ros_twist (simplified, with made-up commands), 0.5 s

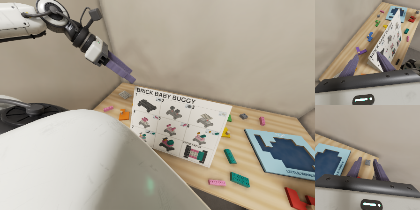R 567 -404 143, 48 -52 -71, -74 -67 0, 45. L 333 443 325, 58 -27 -77, -42 -91 0, 72. Base. Head 46 44. Camera 127 59 549, 50 52 -70, 72 -69 0

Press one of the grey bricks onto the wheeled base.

right_twist: {linear: {x: 0.036, y: -0.046, z: -0.135}, angular: {x: 0.01, y: 0.03, z: -0.09}}
right_gripper: {position: 0.045}
left_twist: {linear: {x: 0.000, y: 0.000, z: 0.000}, angular: {x: 0.00, y: 0.00, z: 0.00}}
left_gripper: {position: 0.072}
cmd_vel: {linear: {x: 0.000, y: 0.000}, angular: {z: 0.000}}
head: {pan: 0.00, tilt: 0.00}
